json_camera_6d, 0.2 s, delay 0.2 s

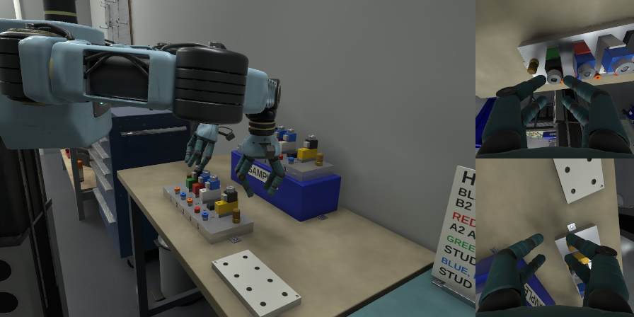R 50 70 772, -3 95 30, -99 3 -17, 32, tips 19 -24 131, 19 24 131, -19 24 131, -19 -23 131. L -133 11 1007, -37 92 15, 34 29 -89, 24, tips 18 20 131, 19 -20 131, -19 -20 131, -19 20 131. Base. Camera 1288, 2 -95 -30
{"right": {"position": [0.050, 0.070, 0.772], "rotation": [0.169, 0.300, -0.939, -0.985, 0.026, -0.169], "gripper": 0.032, "thumb": [0.019, -0.024, 0.131], "index": [0.019, 0.024, 0.131], "middle": [-0.019, 0.024, 0.131], "ring": [-0.019, -0.023, 0.131]}, "left": {"position": [-0.133, 0.011, 1.007], "rotation": [0.862, 0.280, 0.422, 0.344, 0.289, -0.893], "gripper": 0.024, "thumb": [0.018, 0.020, 0.131], "index": [0.019, -0.020, 0.131], "middle": [-0.019, -0.020, 0.131], "ring": [-0.019, 0.020, 0.131]}, "base": [0.000, 0.000, 0.000]}

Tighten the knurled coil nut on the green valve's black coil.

{"right": {"position": [0.050, 0.070, 0.772], "rotation": [0.169, 0.298, -0.939, -0.985, 0.026, -0.169], "gripper": 0.032, "thumb": [0.019, -0.024, 0.131], "index": [0.019, 0.024, 0.131], "middle": [-0.019, 0.024, 0.131], "ring": [-0.019, -0.024, 0.130]}, "left": {"position": [-0.121, 0.015, 0.998], "rotation": [0.085, 0.078, 0.993, 0.994, 0.055, -0.089], "gripper": 0.024, "thumb": [0.018, 0.020, 0.131], "index": [0.019, -0.020, 0.131], "middle": [-0.019, -0.020, 0.131], "ring": [-0.019, 0.019, 0.131]}, "base": [0.000, 0.000, 0.000]}
